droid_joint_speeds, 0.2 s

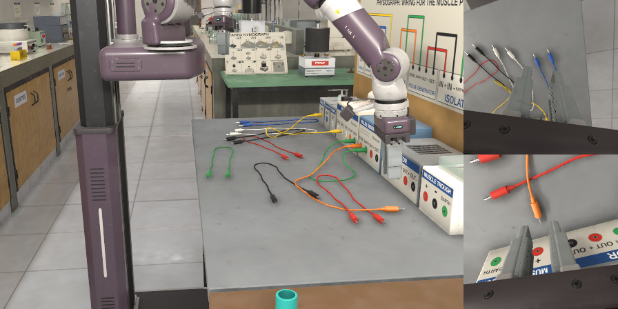R joints 32 70 10 56 6 39 -31, 526 -466 873, 10 1 -99, 10 99 2, 24. L joints 60 17 27 100 6 46 -90, 241 468 1048, -1 -19 -98, 42 89 -17, 24. Torso joints 802. Base. Camera 93 -1497 1217, 9 96 -28, 100 -9 -1

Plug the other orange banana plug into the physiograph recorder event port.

[0.02, 0.04, -0.02, -0.04, 0.00, 0.03, -0.02, 0.75, 0.00, -0.01, 0.00, 0.01, 0.00, 0.00, 0.00, 0.75, 0.000, 0.000, 0.000, 0.00]
